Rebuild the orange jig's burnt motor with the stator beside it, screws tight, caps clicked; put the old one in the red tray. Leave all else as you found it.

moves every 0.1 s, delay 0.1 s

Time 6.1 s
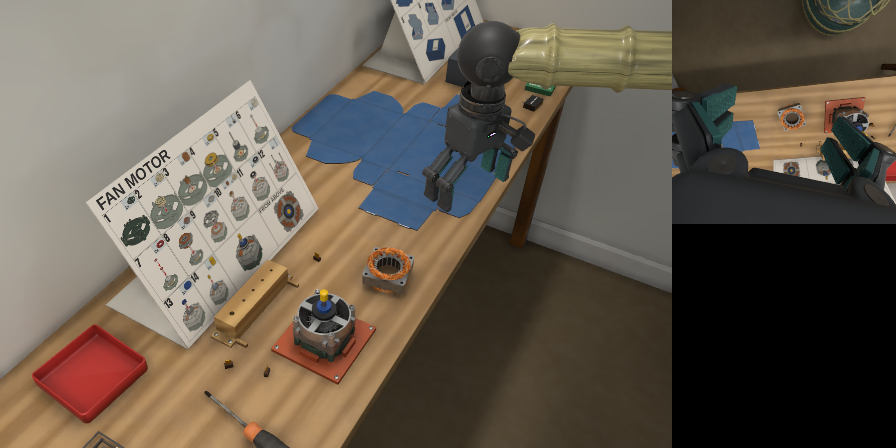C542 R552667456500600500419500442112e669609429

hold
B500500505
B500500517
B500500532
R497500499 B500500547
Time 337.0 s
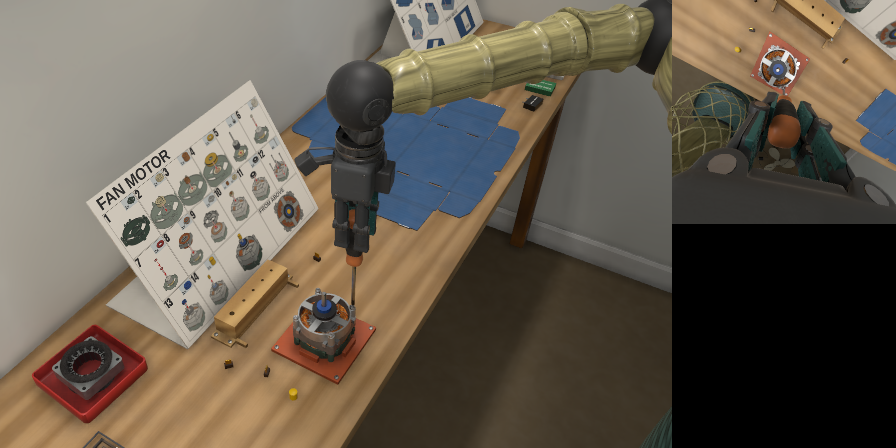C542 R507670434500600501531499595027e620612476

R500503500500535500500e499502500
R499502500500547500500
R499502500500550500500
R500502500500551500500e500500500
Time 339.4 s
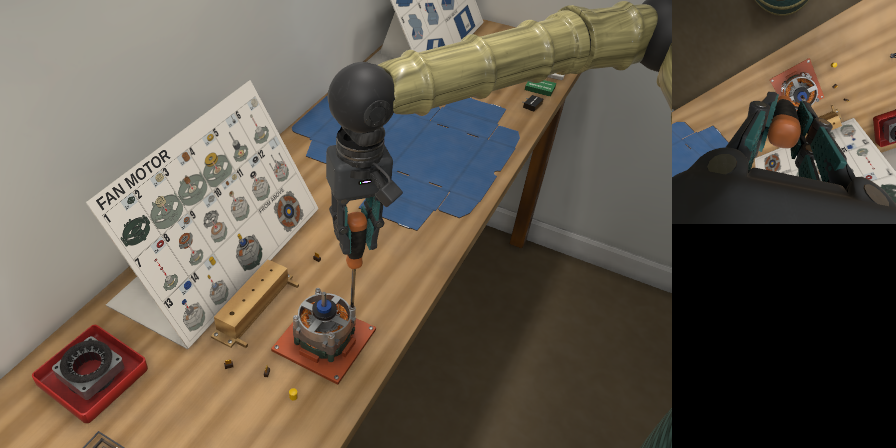C542 R508671434499600500400499493027e621610476

R500500500500540500500
R500494500500522500500
R500491500500499500500
R500493499500477500500
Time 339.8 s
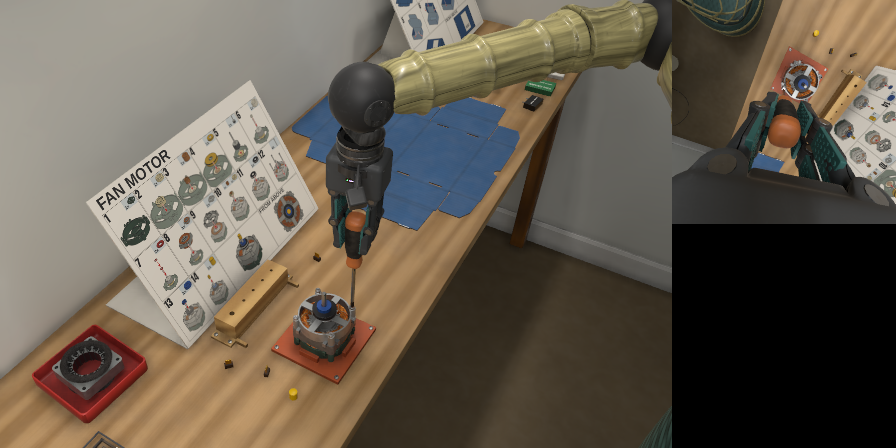C542 R508669434499600500407499538027e621610476

R499497499500462499500e500502501
R499500500501454499500
R500501500501450500500
R500499499500449500500e499503500
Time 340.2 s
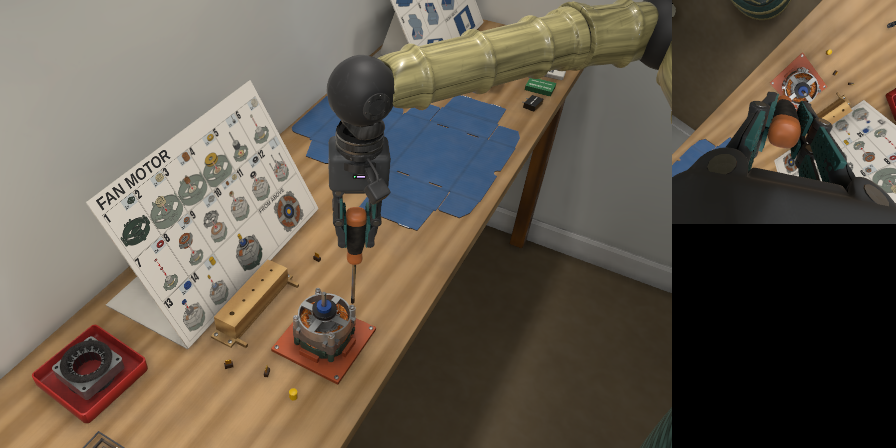C542 R508669434500600500402500480027e621610476

R500498499500448500500
R499500500500448500500
R500500500500448500500e500501500
R500499499501449500500
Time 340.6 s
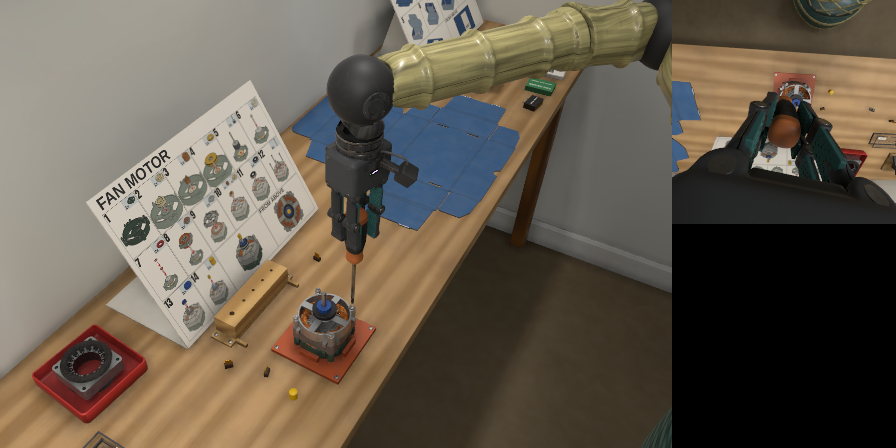C542 R507669434500600499445499416027e621611476

R500499499501449500500e498502500
R499500499501449500500
R499500499500448500500e499501500
R500499499500448499500
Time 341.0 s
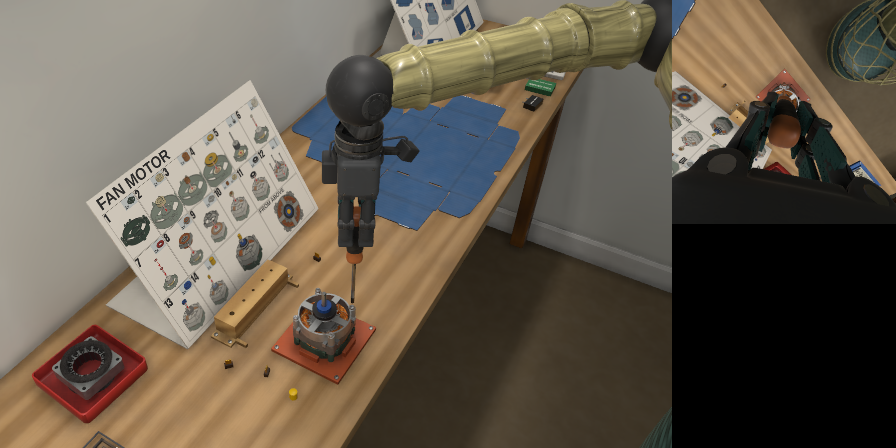C542 R507668434500600500519500402027e620611476

R500500499500449500500e499503500
R500500499500449500500
R500500499501449500500
R499498499501448500500e498501500
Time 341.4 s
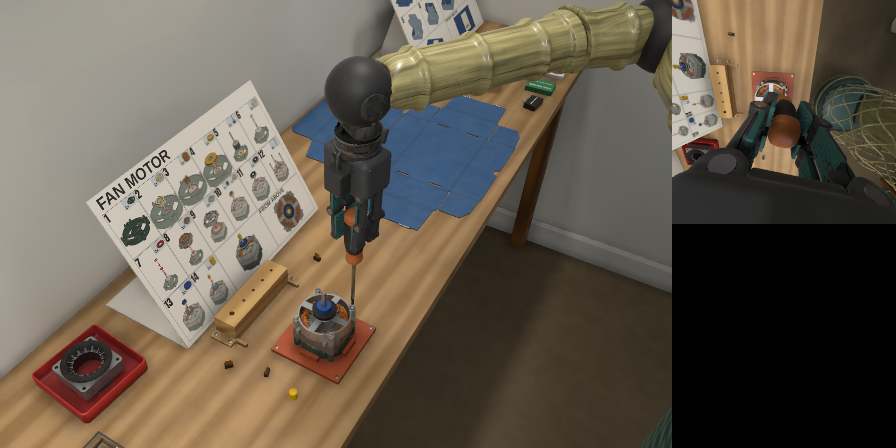C542 R507669434501600500582499443027e620611476

R500499498500448500500
R500500499500449500500
R500499500500448500500e500501500
R500500499500448500500
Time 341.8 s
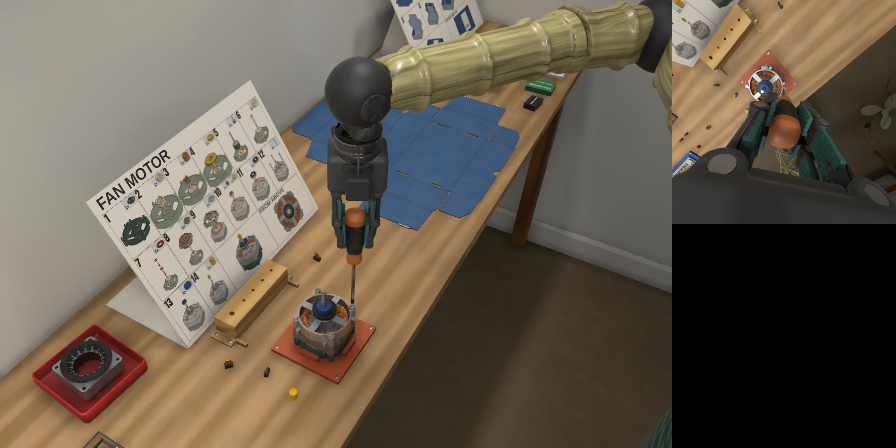C542 R507668434500600500598500518027e620612476

R500500499500449500500e500503500
R500499499501449500500
R501499499501448500500e501501500
R500500499500458500500
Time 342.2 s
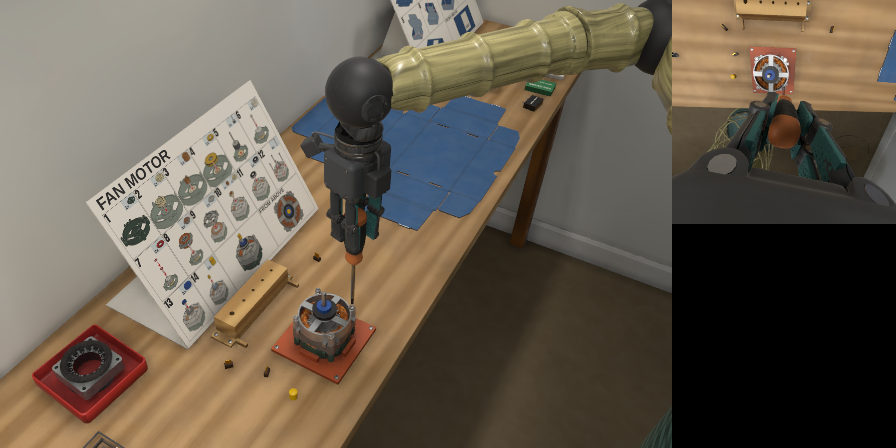C542 R507669434500600501557499582027e620612476

R500500499500478500500
hold
hold
R500502499499500499500
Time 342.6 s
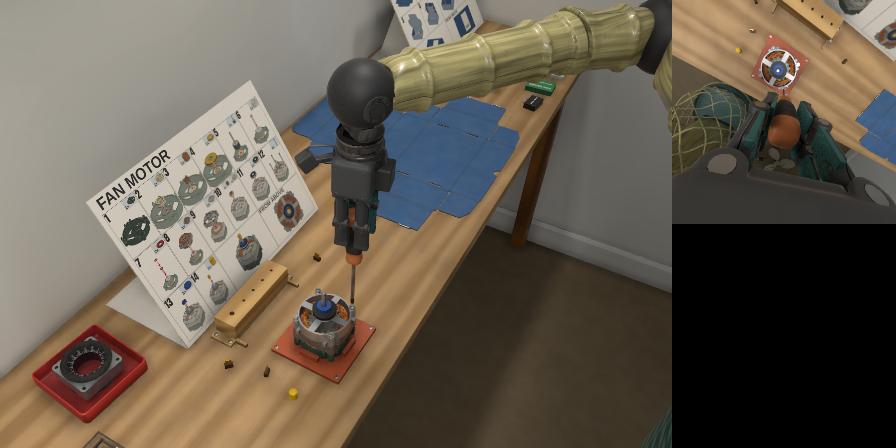C542 R508669434500600501531499595027e620612476

R500504500
R500505500
R500505499500504500500
R500504499501521500500e498503500
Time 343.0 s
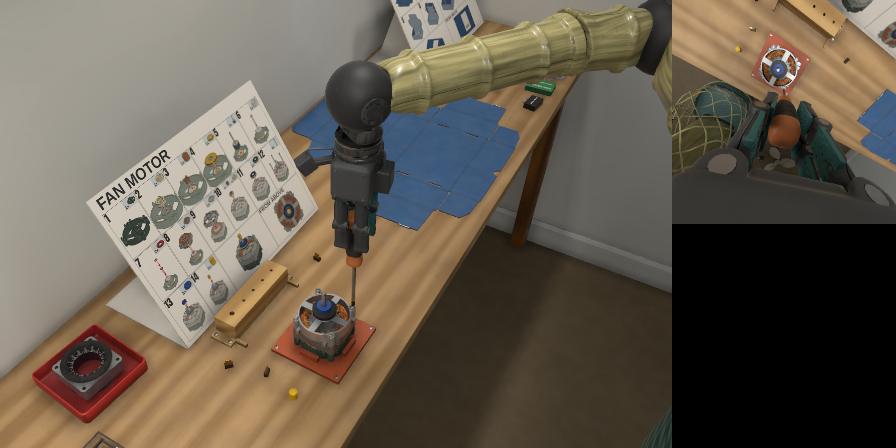C542 R507670434500600500531500595027e620613476

R500502499500540499500e500503501
R500502500500549499500
R500502500500550499500
R500502500500551499500e498502500
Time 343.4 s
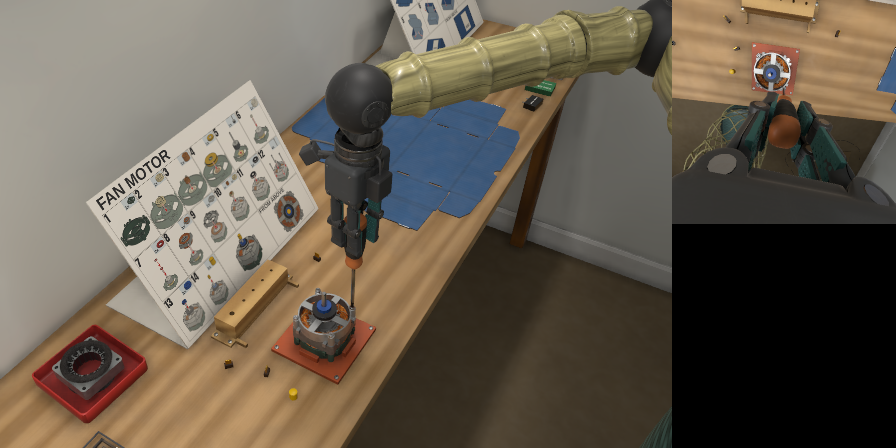C542 R507671434500600500579500562027e620612476

R500502500500551499500
R500502500500551499500
R501502500500551499500e500499500
R501502499500551499500
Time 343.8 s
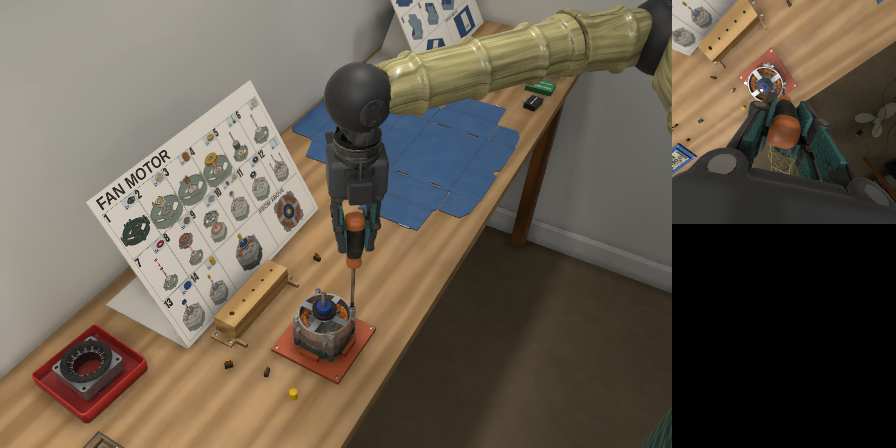C542 R507671434501600499600499491027e620612476

R501502499500551499500e499502500
R500502500500550499500
R500502500500551499500
R501502500500551499500e500500500
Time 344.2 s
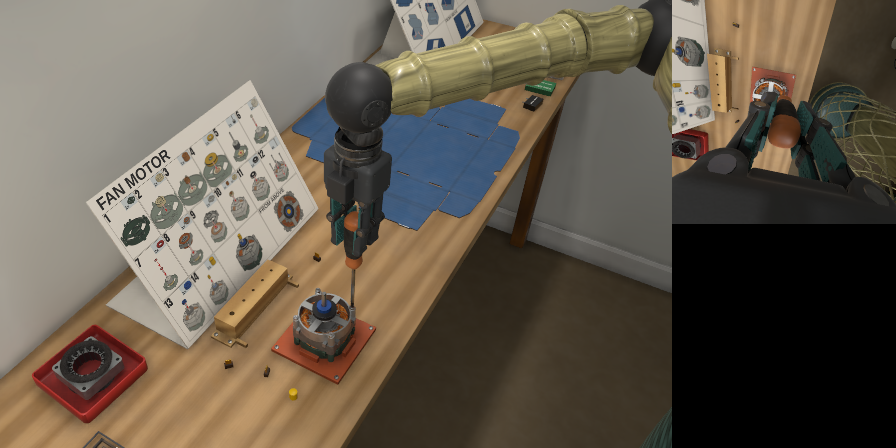C542 R507671434500600499566499425027e620612476

R501502499500550499500
R501502500500551499500
R501502500499551499500e500501500
R500502500499551499500
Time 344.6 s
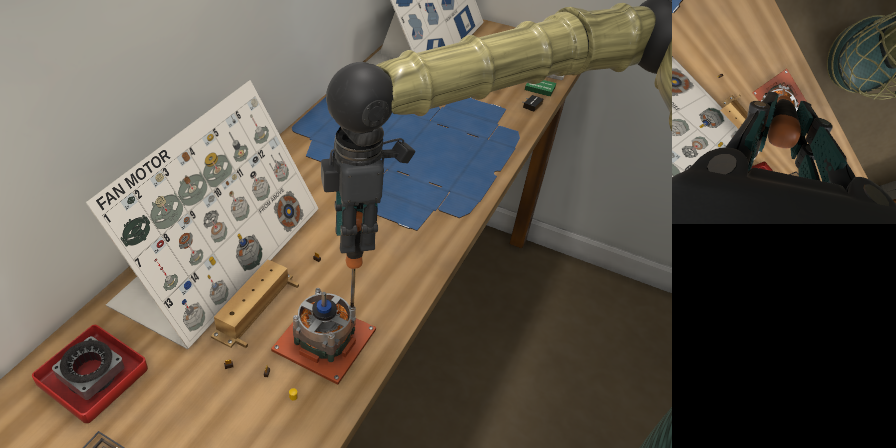C542 R508671434500600499496499400027e621612476

R500502499500551499500
R500502499500553499500e499500500
R500502499500552499500
R501502500499552499500e501500500
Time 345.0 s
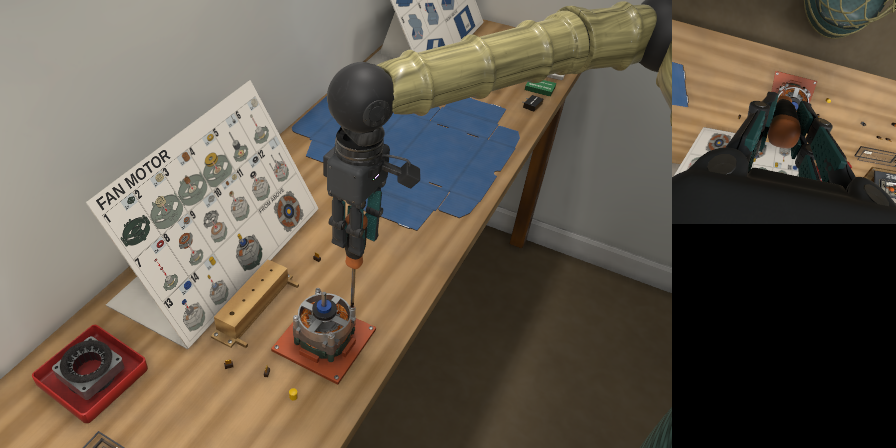C542 R508671434500600500428499430027e621611476

R501502500499552499500
R501502499500553499500e498502500
R500502499500552499500
R500502499500536499500
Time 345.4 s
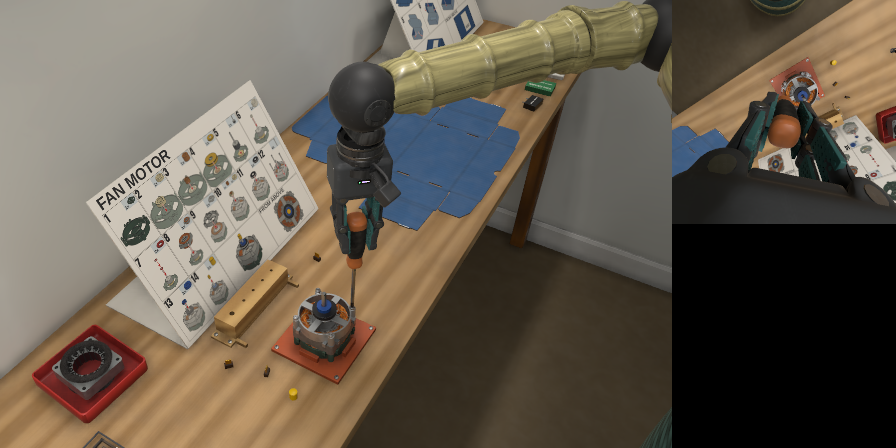C542 R508671434499600500400499497027e621611476

R500502500499517499500
hold
hold
R500501499500496499500
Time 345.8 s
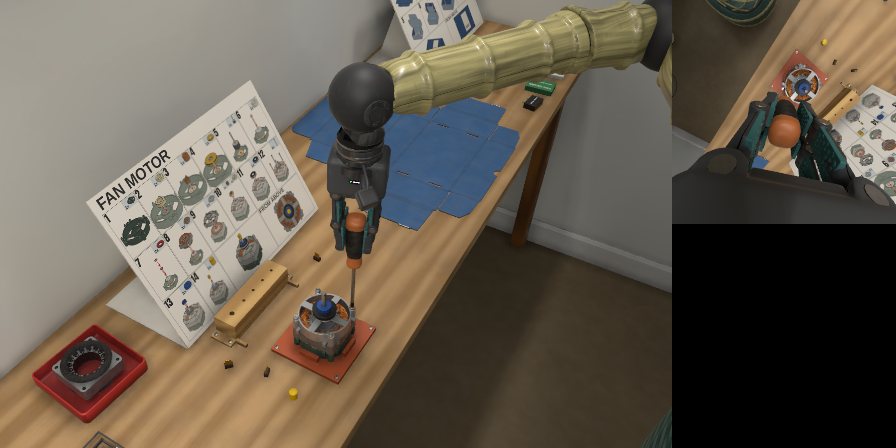C542 R508671434499600499402499518027e621611476

R500500499500490499500
R501495499500492499500
R501490500500496500500
R500489500500492500500
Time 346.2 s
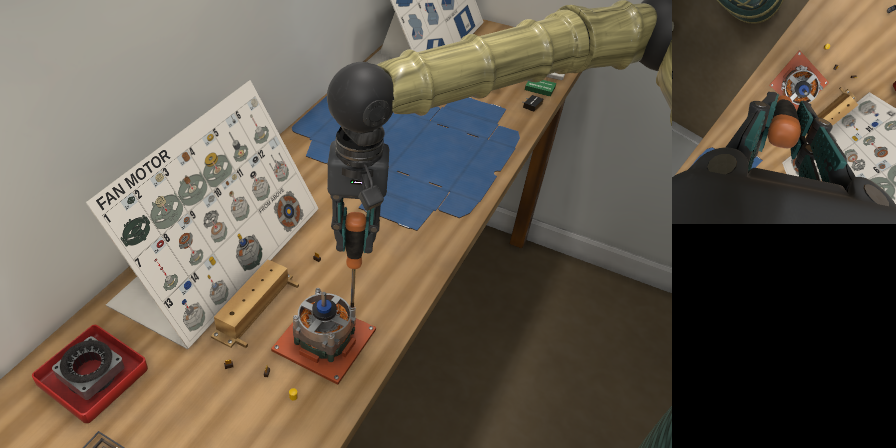C542 R508670434500600499400500508027e621610476

R499491499500484500500e498502500
R497495500500473499500
R495497503500462500500
R493499504500455500500
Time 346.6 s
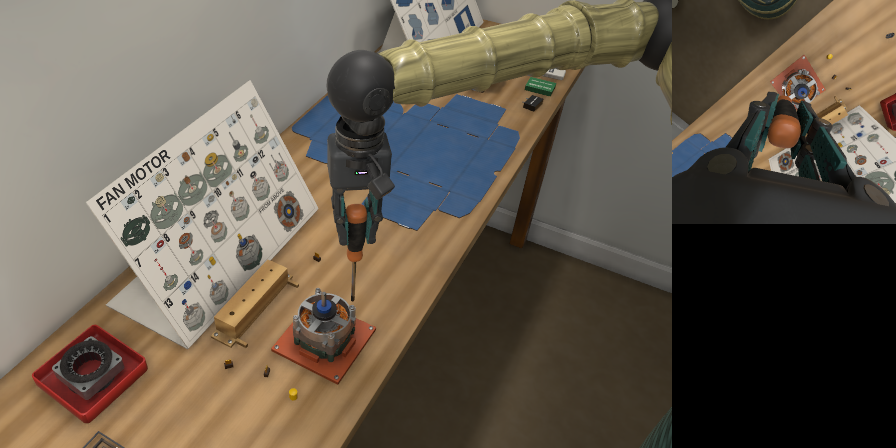C542 R507667434500600499403500477027e620610476

R492499504501452500500e494502501
R492499504501450501500e493502500
R492500503500449500500e495502501
R492499503500449500500e492500500
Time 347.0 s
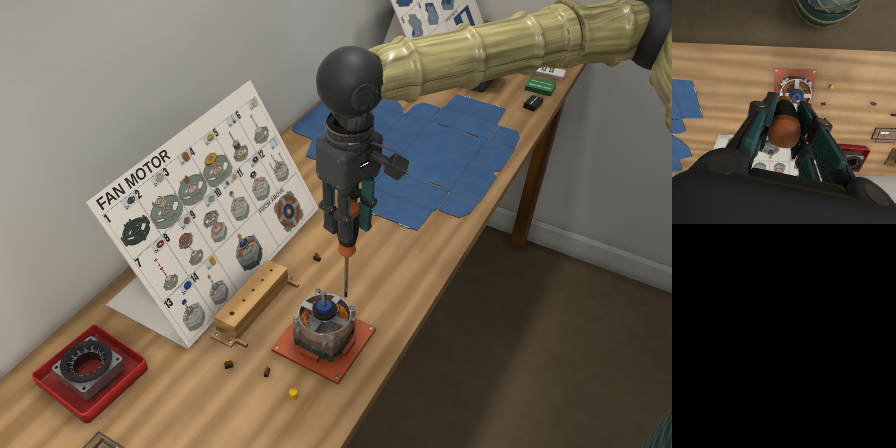C542 R504666436500600499443499418027e617610476

R492500504501450500500e495501501
R492499504501450501500e494501500
R493499503500449500500e493500500
R493499504500450500500e493503500
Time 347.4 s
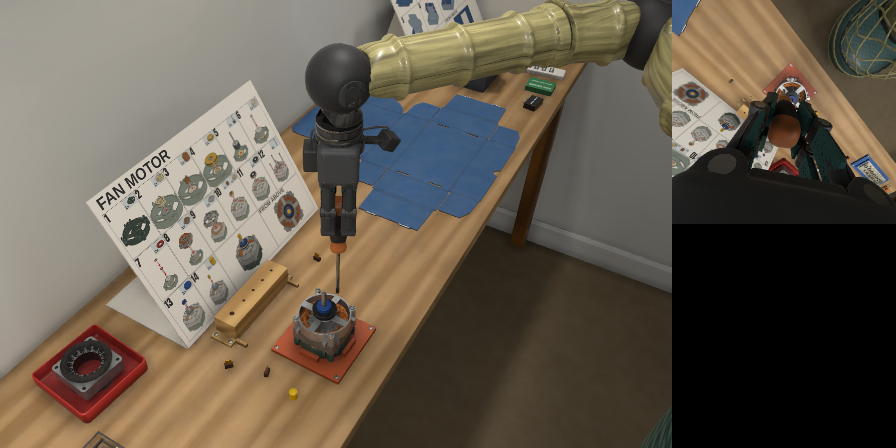C542 R501667438500600500516500401027e614611476

R492499504500450500500e493501500
R492500503500449500500e493500500
R493500504500450500500e494501500
R493500504500450500500e494501500
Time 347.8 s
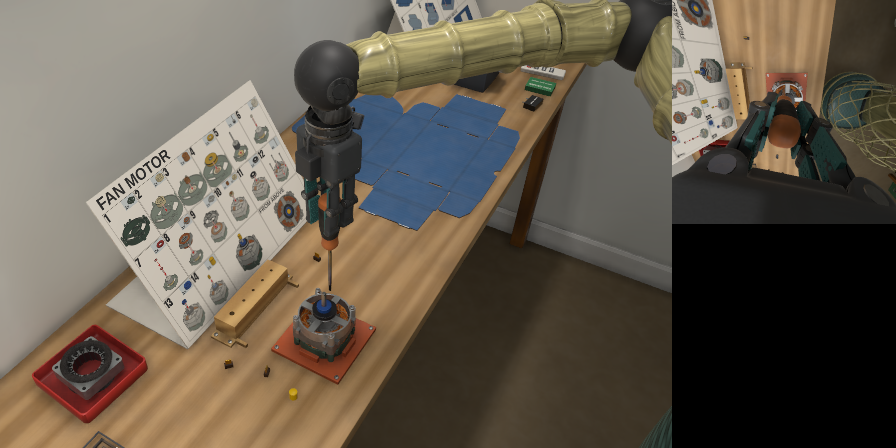C542 R497666440501600499580499440027e611611476

R493500504500451501500e496501500
R493499503500453501500e496500500
R494500503501459500500e495500500
R495502502501471500500e495502500
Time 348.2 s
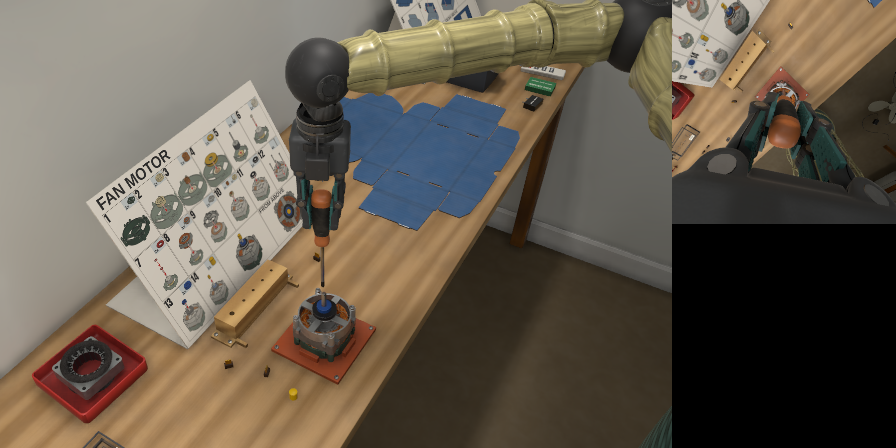C542 R494667442501600500600499507027e609611476

R497503500500483500500
R499502500
R500500500500498500500
hold
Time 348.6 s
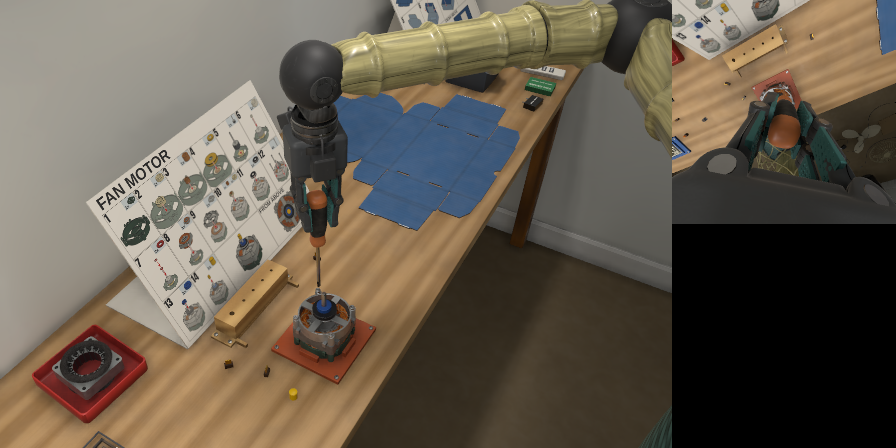C542 R493668443501600500596499529027e608612476

R500499499
R500500499
R500502499
R500505498
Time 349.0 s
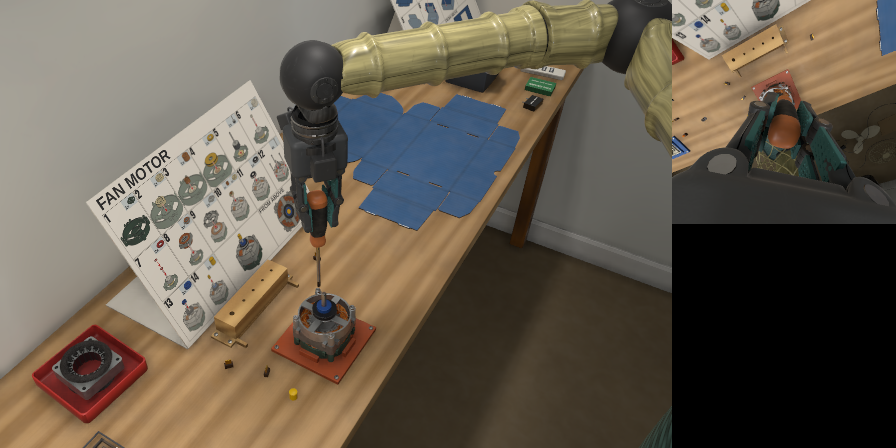C542 R493668443501600500596499529027e608612476

R499506498
R499505499500506501500
R500505500500525501500e502502500
R500505500500542501500e502502500
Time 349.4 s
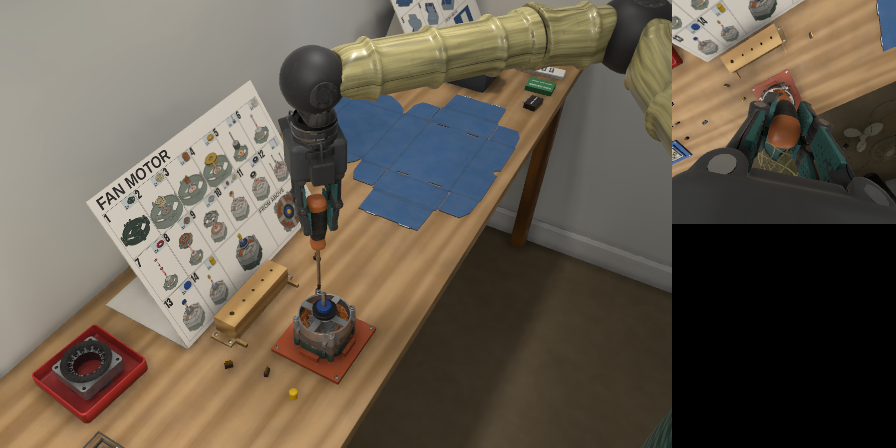C542 R493669442501600500599499514027e608612476

R499505500500549500500e500501500
R499505500500550500500e500500500
R500505500500551500500e500503500
R500505500500551500500e501501500
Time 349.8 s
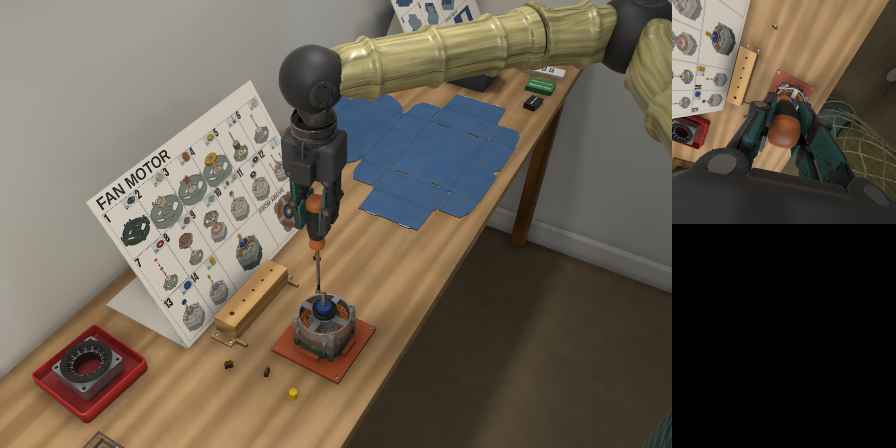C542 R493669442501600500582499443027e608612476

R500505501500551500500e501500500
R500505500500551500500e501500500
R500505500500550500500e501500500
R501505500500550499500e500501500
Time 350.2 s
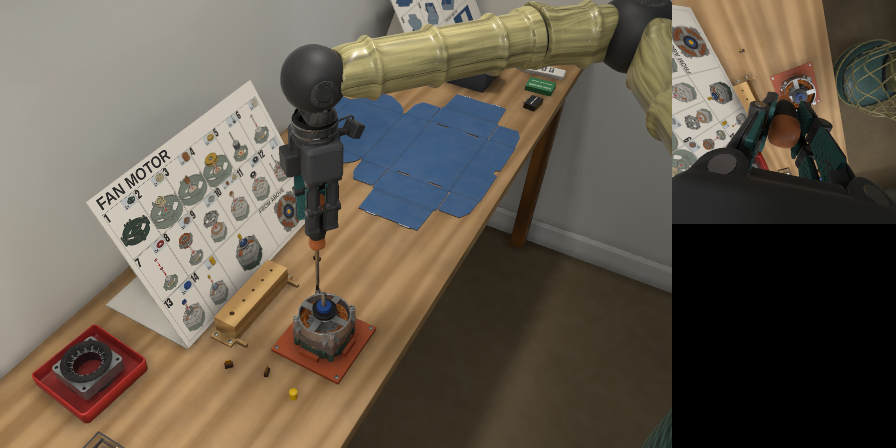C542 R493669442500600499521499402027e608611476

R501505500500551499500e500501500
R501505500500551499500
R501505500500551499500e500500500
R500505500500551499500e499500500
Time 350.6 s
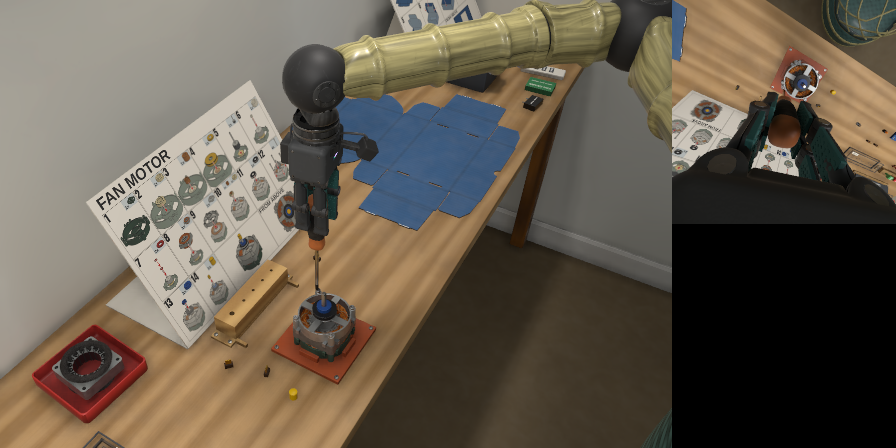C542 R493669443499600499447499415027e609611476

R500505500499550499500e499501500
R500505500499551499500e499501500
R501505499499551499500e500500500
R501505499499551499500e500500500
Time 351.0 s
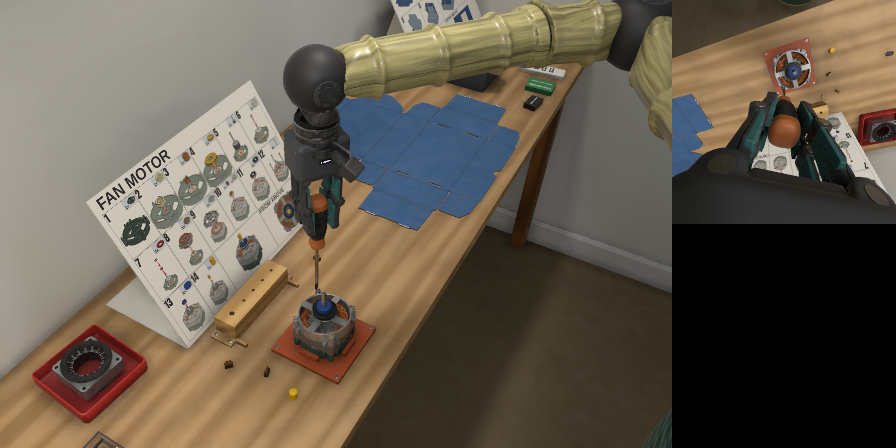C542 R493669443499600500403499474027e609611476

R500505499499551499500e499500500
R500505499499550499500e499500500
R500502499499539499500e499500500
R500496499499520499500
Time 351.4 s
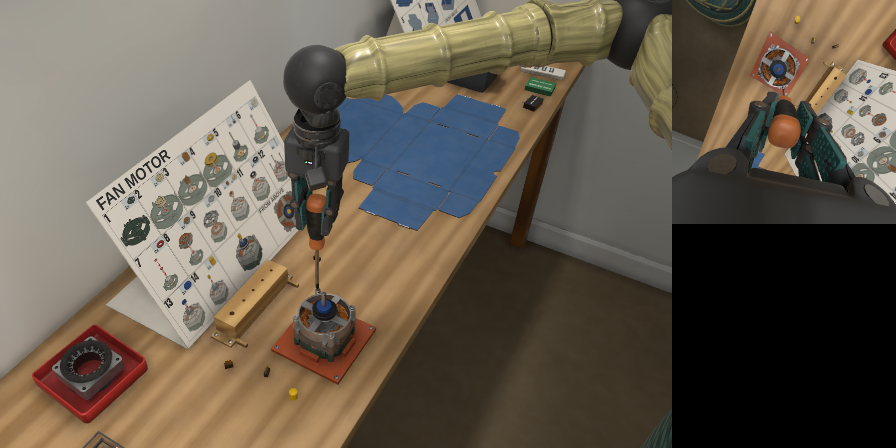C542 R493669443499600500409499542027e609610476

R500493499499496499500
R500494499500475500500
R500498499500461500500e499502500
R500500499500453500500
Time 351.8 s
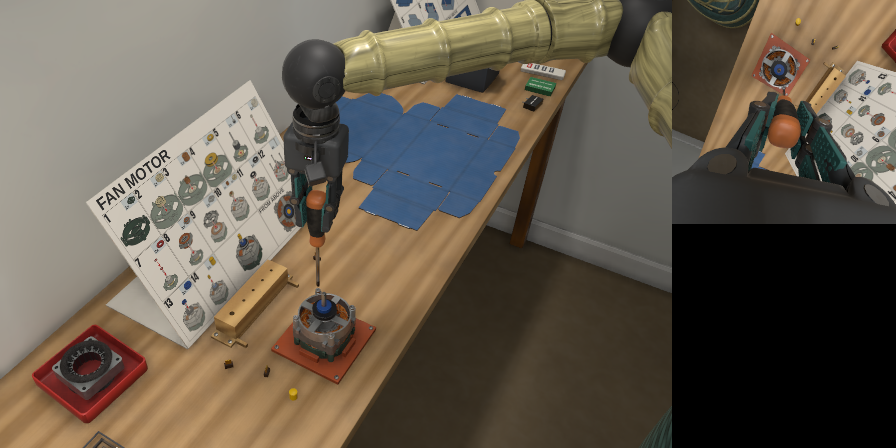C542 R493668443500600499401500513027e609609476

R500500500500450500500
R500499500500449500500e499501500
R500499499500449500500
R500500499501448500500e498503500
